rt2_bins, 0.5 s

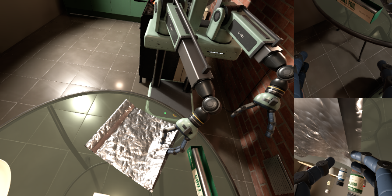R 733 -98 50, 47 -55 -69, 50 81 -31, 30, tips 0 -24 146, 12 22 147, -12 23 147. L 594 259 111, 56 -31 -76, -54 -84 -6, 126, tips 0 75 145, 12 -74 147, -12 -74 147. Camera 975 -194 625, -65 -3 -76, -14 99 8

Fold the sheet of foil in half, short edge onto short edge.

0 132 132 135 128 128 128 194 128 128 128 128 128 128 128 128 128 128 128 128 128 128 128 0 128 128 128 128 128 128 128 128 128
